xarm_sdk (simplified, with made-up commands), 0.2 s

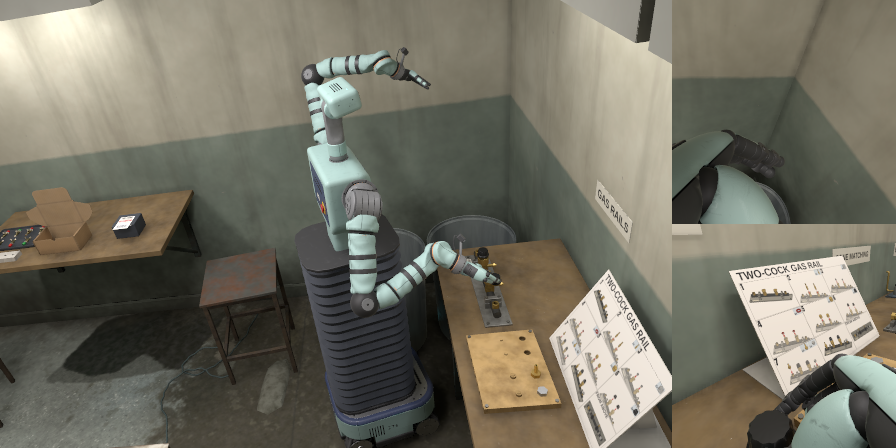R 367 -410 144, 76 14 -64, 18 -98 0, 18, tips 13 17 104, 13 59 106, 5 37 53. L 425 237 598, 65 -54 -53, -41 -84 36, 81, tips 13 10 103, 18 -89 104, 3 -89 105. Base. Camera -292 -1665 1287, 12 84 -53, 96 -24 -16
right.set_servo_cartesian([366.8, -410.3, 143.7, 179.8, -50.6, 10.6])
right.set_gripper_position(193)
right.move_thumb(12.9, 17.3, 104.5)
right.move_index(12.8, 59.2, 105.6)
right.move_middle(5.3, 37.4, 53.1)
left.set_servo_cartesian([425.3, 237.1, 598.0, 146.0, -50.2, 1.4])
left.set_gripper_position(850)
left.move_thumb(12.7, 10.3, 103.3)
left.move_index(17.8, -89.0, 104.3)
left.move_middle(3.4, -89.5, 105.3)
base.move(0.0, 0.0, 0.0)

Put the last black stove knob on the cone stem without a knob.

right.set_servo_cartesian([380.0, -362.3, 143.4, 179.8, -50.6, 16.1])
right.set_gripper_position(31)
right.move_thumb(13.9, 30.9, 101.4)
right.move_index(14.5, 45.2, 102.3)
right.move_middle(5.3, 37.4, 53.0)
left.set_servo_cartesian([425.4, 237.3, 597.7, 146.0, -50.2, 1.4])
